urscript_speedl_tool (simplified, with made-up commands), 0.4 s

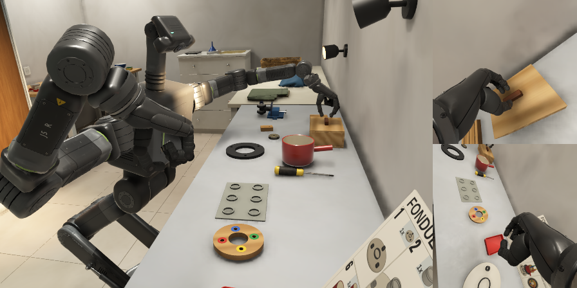R -92 233 496, 0 100 0, 85 0 53, 1, tips 18 34 107, 19 59 108, 7 43 74, -10 40 66, -22 39 60. L 465 415 1400, 0 100 -1, -96 0 26, 23, tips 15 -28 125, 23 -66 126, 6 -66 125, -10 -41 61, -22 -40 56. Base. Camera 1316, -2 35 93, 100 5 0

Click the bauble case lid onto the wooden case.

right: speedl(in_tool([0.000, 0.000, 0.000, 0.00, 0.00, 0.00]), a=5)
right: rq_move(251)
right: set_thumb([0.000, 0.000, 0.000])
right: set_index([0.000, 0.000, 0.000])
right: set_middle([0.000, 0.000, 0.000])
right: set_ring([0.000, 0.000, 0.000])
right: set_little([0.000, 0.000, 0.000])
left: speedl(in_tool([0.001, -0.001, -0.131, 0.00, 0.00, 0.00]), a=5)
left: rq_move(194)
left: set_thumb([0.000, 0.000, 0.000])
left: set_index([0.000, 0.000, 0.000])
left: set_middle([0.000, 0.000, 0.000])
left: set_ring([0.000, 0.000, 0.006])
left: set_little([0.001, 0.001, 0.007])
set_base([0.000, 0.000, 0.000])
